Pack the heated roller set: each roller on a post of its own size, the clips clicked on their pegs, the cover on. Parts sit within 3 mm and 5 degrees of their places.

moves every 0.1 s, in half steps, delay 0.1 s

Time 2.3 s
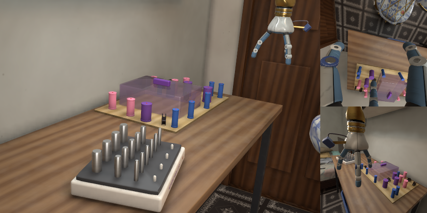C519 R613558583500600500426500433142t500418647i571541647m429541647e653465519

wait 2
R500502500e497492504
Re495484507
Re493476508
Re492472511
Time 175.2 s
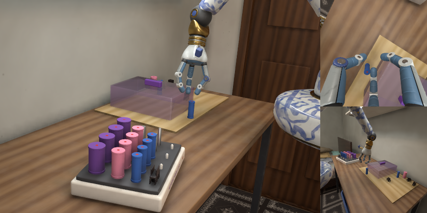C519 R531583542490594468413507549038t500473647i524514646m477513646e587466530

R520532555
R513524536499504498500
R505512518
hold
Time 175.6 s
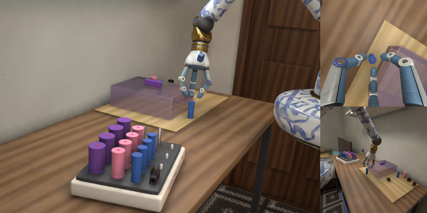C519 R535589553490594467415509552038t500473647i524514646m477513646e586471538

hold
hold
hold
R502524499t500505500i496498500m504498500
R502546499500498500500
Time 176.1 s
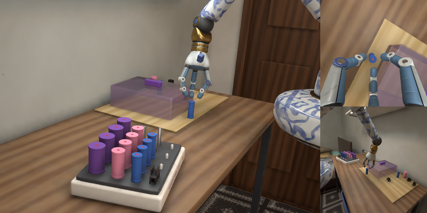C519 R535590553490594467415509552038t500473647i524514646m477513646e586472538

R500548500t500505500m504498500
R500534500t500505500i496498500m504498500
R500518500t500505500i496498500m504498500
R500506500t500505500m504498500
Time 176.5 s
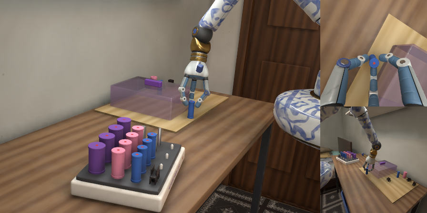C519 R535599553490594467415509551027t500480647i519511646m481511646e583476541

Rt500505500i496498500m504497500
Rt500505500i496498500m504497500
Rt500501500i499500500m501499500
Rt500505497i495497497m506497497
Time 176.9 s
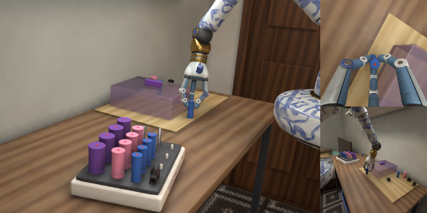C519 R535599553490594467415509551020t500484648i517510647m484509647e582477542

Rt500509495i490493494m511494494
Rt500511494i487492493m514492492
R500498500
R500486500t500508496i490494495m510494494
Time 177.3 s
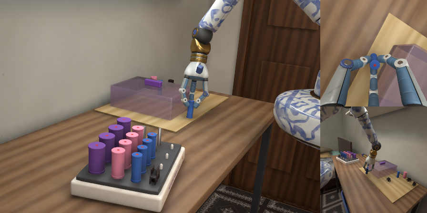C519 R535599553490594467415509551017t500485646i515509646m485509646e582477542

R498470497t500506497i492495496m508495495
R494448481500498500500
R487434461500494500500m508495496
R480432436502492499500
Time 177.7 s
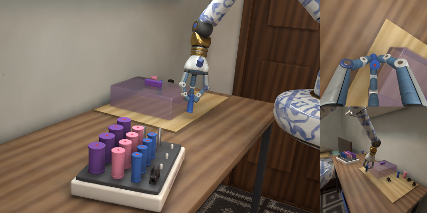C519 R534591550490594467414509551017t500485646i515509646m485508646e584473539

R472440415502492499500t500508497i491494496m510495496
R467452401502492499500t500506497i493495496m509496496
R464462396500492500500
R463470394500492500500
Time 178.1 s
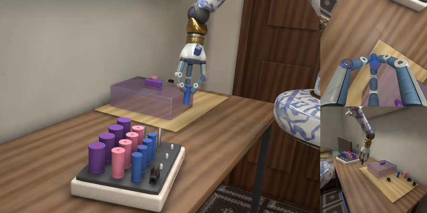C519 R528580533492595469411508546017t500485646i516509646m485509646e587465528

R465474393500492500500e494492444
R465476393500492500500
R464476392500492500500
R462476393500494500500
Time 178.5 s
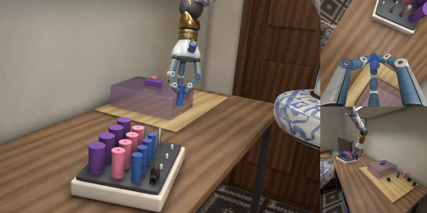C519 R521575513494595469409508541017t500485646i516509645m485509646e586463516

R462476393500494500500
R465476393500492500500
R465480393501492502500
R464486392501492502500
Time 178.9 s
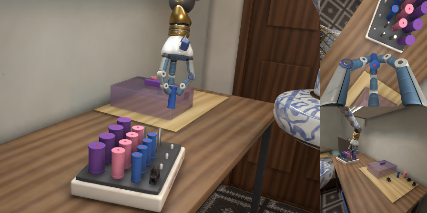C519 R513570488497595469407508536017t500485646i516509645m486509646e583464507

R464494392500492500500
R467504401500492500500t500507497i492495496m509495495
R470514414501494502500t500508496i490494495m511494494
R480518436501494502500t500509496i489493494m512493493
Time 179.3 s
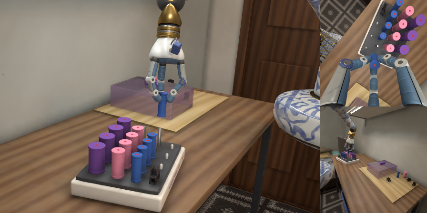C519 R506569469498595470405508531017t500485646i516509645m486509646e578469497

R485518458i488493494
R494512481498498501500m512493493
Rt500506498i493495497m508496496
hold
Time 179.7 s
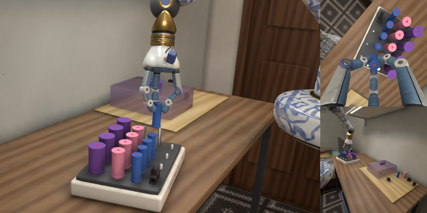C519 R503573459499595470404508528017t500485646i516509645m486508646e574474492

hold
Rt500507497
hold
hold
R500502500507500496500
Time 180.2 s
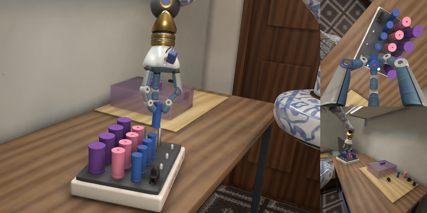C519 R503573459499595470404508528017t500485646i516509646m486509646e574474493

R499508498515500494500
R499512498513500495500
R501514497
R501518502
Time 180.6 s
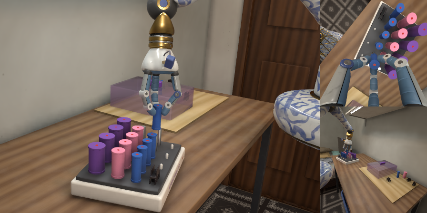C519 R503575459502597477405509529017t500485646i516509646m486509646e573476489

R500524500
R500532500
R500540500
R500544500i491496496
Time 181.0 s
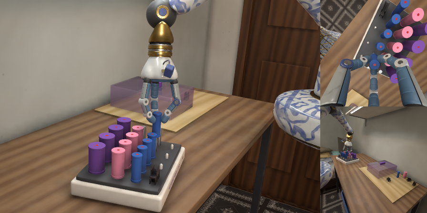C519 R503580459502597477405509529017t500485646i516509646m486509646e571479489

R500544500
R500536500
R500524500
R500512500
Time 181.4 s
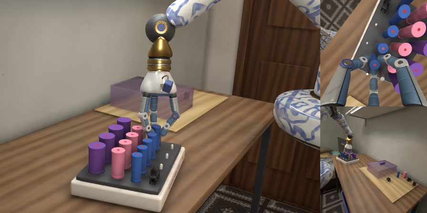C519 R503589459502597477405509529017t500485646i516509646m486509646e569483489

hold
hold
Rt500505497i494496497m506496497
R500498500t500502499i498499499m502499499
Rt500499500i501500500m499500500
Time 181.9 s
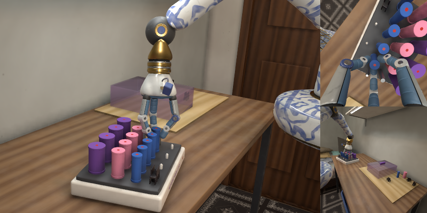C519 R503590459502597477405509529017t500485646i516509646m486509646e568483488

R500496500t500499500i501501500m499501500
R500494500t500498500i502501500m499501500
R500492500t500498500i502501500m498501500
R500484500t500493500i505503500m495503500
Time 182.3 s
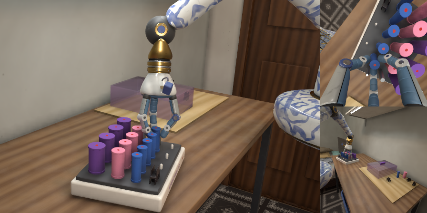C519 R503589459502597477405509529021t500483646i517510646m484509646e568483489

R501474502t500489500i508505500m492505500
R503456505503500501500i507504500
R504444511504500503500i504502500
R507440533504500503500
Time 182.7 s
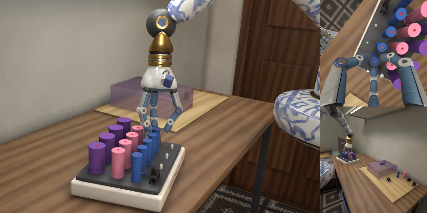C519 R503584460502597478405508529038t500473646i524514646m477513646e570480489

R513446559505500502500
R520460585505500502500
R525476601506500503500e531462531
R525490610506500503500
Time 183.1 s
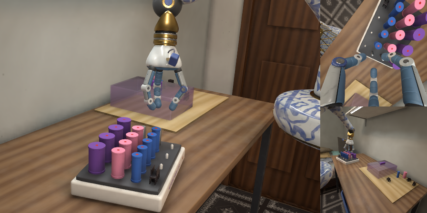C519 R505573471500598481405505529041t500471646i525515646m476515646e577472493

R523500611505500502500
R524506613505500502500
R526508612506502503500i500500501
R526506612506502503500
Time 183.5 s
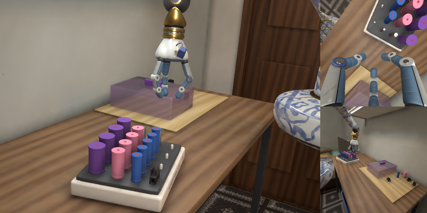C519 R511572494497599484404502529041t500471646i525515646m475515646e581466501

R525506610505500502500
R525508610505500502500
R526508612506500503500
R526506612506500503500
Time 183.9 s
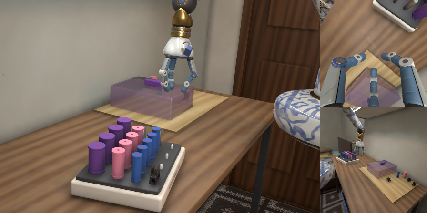C519 R515574514495599487405499530042t500471646i525515647m475515646e584464510

R526506612506500503500
R523506611506500503500
R525506610506500503500
R525506610506502503500
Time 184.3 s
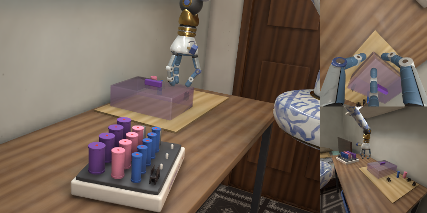C519 R521575537492599491405495530042t500471646i525515647m475515646e586464519

R526508612506502503500
R526508612506500503500
R526508612
R525506610506500503500
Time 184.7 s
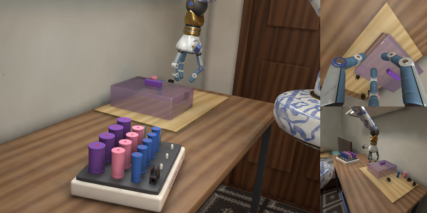C519 R527577563490599496405492530042t500471646i525515647m475515646e588466529

R525508610506500503500
R525512610506500503500
R524520608506502503500
R523536602507502505500
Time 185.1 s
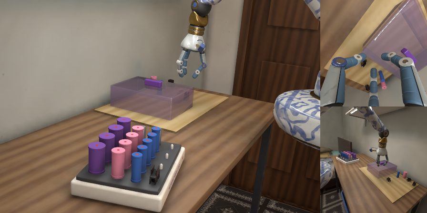C519 R532579586488599499405489529042t500471646i525515647m475515646e588470540

R522552591507500505500e493544552
R516568565
R508576535505500504500
R503566514506500503500
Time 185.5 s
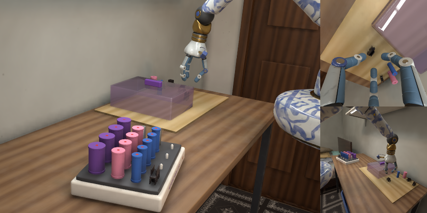C519 R536589605486599502405486529042t500471646i525515647m475515646e587480551

R501548502505500504500
R499524498
R499508498
hold
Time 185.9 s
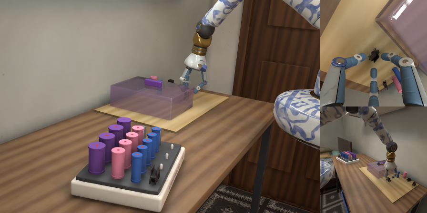C519 R537599606483599504406483529042t500471646i525515647m475515646e586485555

hold
hold
R503512496502512499500t500502500i497498499m501499500
R503522494502520499500t500504500i495497499m503498500
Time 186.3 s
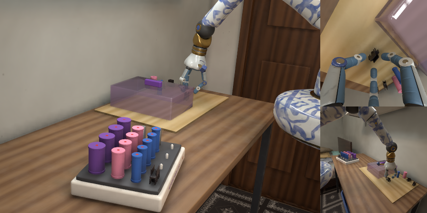C519 R537600606483598505406482529042t500471646i525515647m475515646e586485554

R502524495500516500500t500504500i495497500
R500516500t500504500m503498500
R501510502t500504500i497498500m503498500
Rt500504500i496497500m503498500
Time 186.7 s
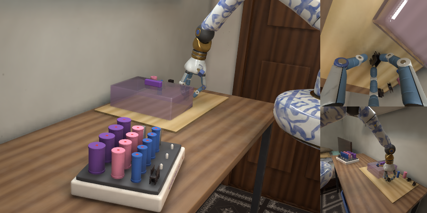C519 R537604606484598507409483538034t500475646i521512646m478513646e584486554

Rt500504500i496497500m503498500
Rt500504500i496497500m503498500
Rt500504500i495497499m499501500
Rt500504500i494497499m499501500
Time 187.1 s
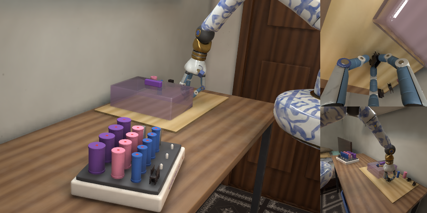C519 R537604606484598507409482538027t500480646i519511647m480511647e584486554

Rt500504500
Rt500504501i495497500
Rt500504501i495497500
Rt500505500i499500500
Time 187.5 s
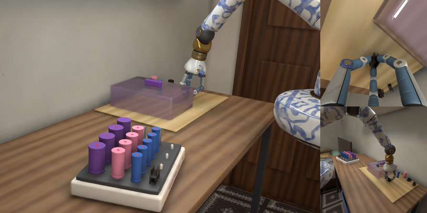C519 R537604606484598507409482538023t500485647i515508647m477512647e584486554

R500502500t500506499
Rt500506499
Rt500505500
Rt500501500i498500499
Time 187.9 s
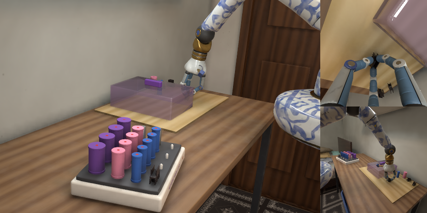C519 R537604606484598507409482538018t500491646i515508647m477512647e584486554

Rt500502498i494497497m506497497
Rt500505497i490494495m511494496
Rt500507496i487493494m513493495
Rt500507496i488494494
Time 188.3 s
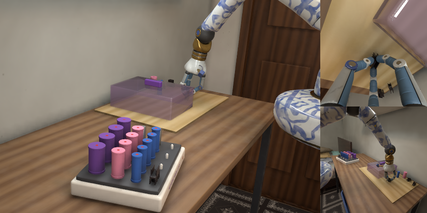C519 R537604606484598507409482538016t500493646i514507646m478512646e584486554

R500498500t500507496i490496495
R500486500i491497496
R500470500
R500444500
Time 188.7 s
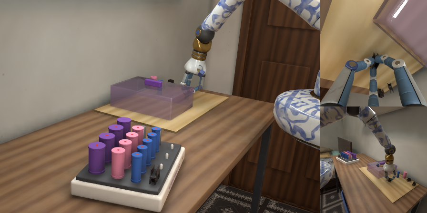C519 R537603606484598507409483538012t500494645i512505645m479511646e584486554

R500420496
R498408480
R494408457
R487426429500500500500
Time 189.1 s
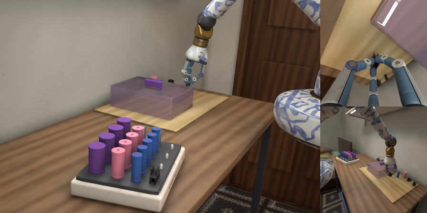C519 R537589604484598507409482538012t500494645i512505645m479511646e587477548

R485448408
R482470395i490498496
R481482389
R480490387
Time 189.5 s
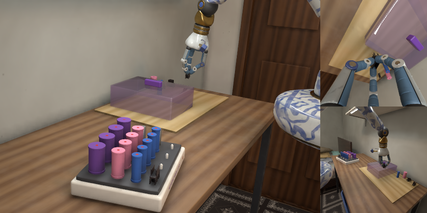C519 R534577587483598508409482538012t500494645i512505645m479511646e591466535

R480494387
R481496389
R481496389498500501500
R481496389e502486439
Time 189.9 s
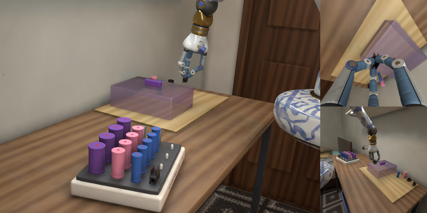C519 R530575564483598508409482538012t500495645i512506646m479511646e591461523

R480496387
R480496387
R481494389500500500500
R481496389
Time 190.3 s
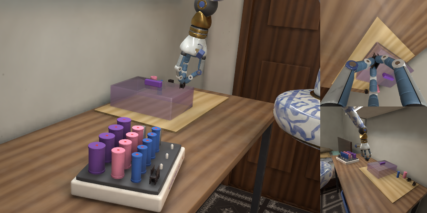C519 R526574543483598508409481538012t500495645i512506646m479511646e592458510

R481496389
R481496389
R481494389
R482496386
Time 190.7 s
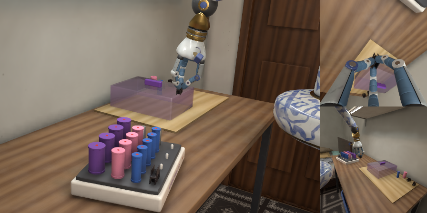C519 R521573517483598508409481538012t500495645i512506646m479511646e593458499

R480496387
R481494389
R481494389
R483496388t500505497i490498496m512495495
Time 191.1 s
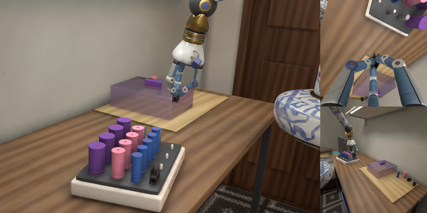C519 R517572494483598508409481538012t500495645i512506646m479511646e592460489

R483496388
R481496389499500503500
R481498389e494528441
R481504389
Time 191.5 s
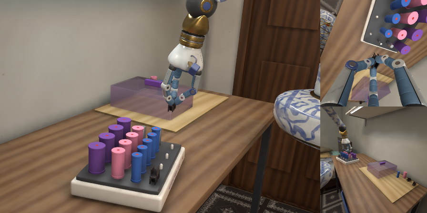C519 R513572471483598508409481538012t500495645i512506646m479511646e591464478

R481512389
R481526393i489498495
R483540401
R487556420499498503500
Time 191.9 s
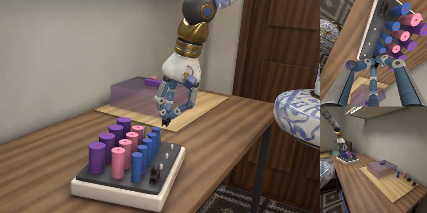C519 R510573451483598508409481538012t500495645i512506646m479511646e588472466

R490564441
R494556460t500504498
R496542477
R497522490
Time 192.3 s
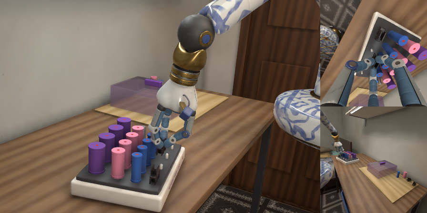C519 R507585435482598509409480537012t500495645i512506646m479511646e583484458

hold
hold
hold
hold
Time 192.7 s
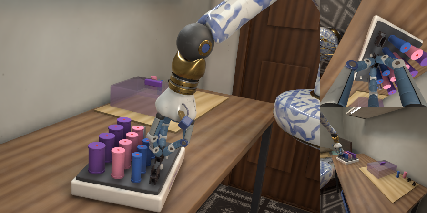C519 R507589433482598508409480537012t500495645i512506646m479511646e583486457

Rm513495495
R501500502
R504504503501500497500
R506506503500500496500
R504508503
R501510502499500498500
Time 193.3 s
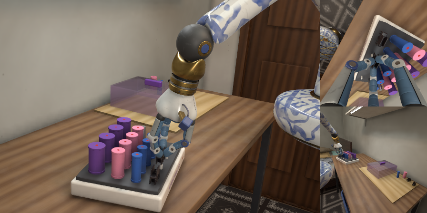C519 R507590433483598508409481537012t500495645i512506646m479511646e582486457

R500512500m513496495
R500512500
R500510500
R500510500
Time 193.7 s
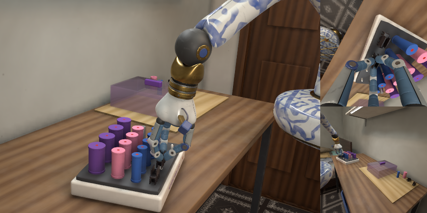C519 R507592434484598508409482537012t500495645i512506646m480511646e581487457

R500512500
R500512500
R501512502
R500516500
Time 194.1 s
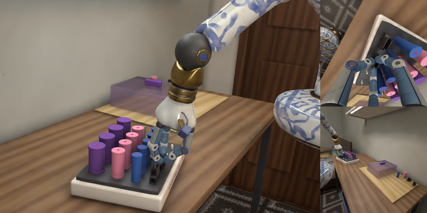C519 R508594434484598508409482537012t500495645i512506646m479511646e581488456

R500520500
R500524500
R501528502t500505497i490495496m511495496
R498500501
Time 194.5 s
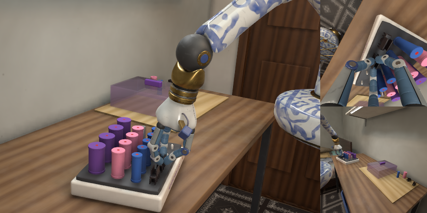C519 R508595434483598507409482537012t500495645i512506645m479511646e581488456

hold
R498502501
hold
hold
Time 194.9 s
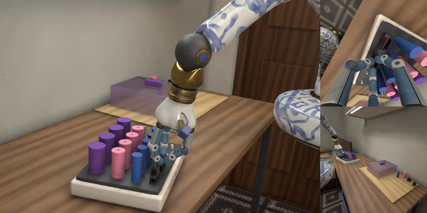C519 R507594434484598507409482537012t500494645i512505645m479510646e581488456

hold
R501498502
R501496502
hold
R500496500
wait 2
Rt500503499i495498498m506498498
R500494500t500501500i499500500m501500500
